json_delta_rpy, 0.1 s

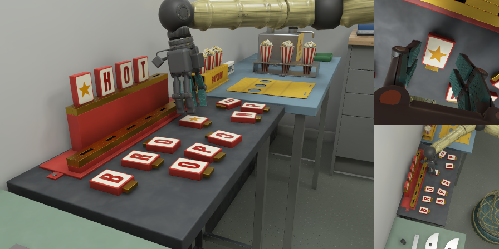R 772 114 57, -17 -3 -98, 18 -98 -1, 61. Camera 254 782 320, 59 -73 -35, -78 -62 -2

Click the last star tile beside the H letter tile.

{"arm": {"position": {"x": 0.0, "y": -0.1, "z": -4.5}}}
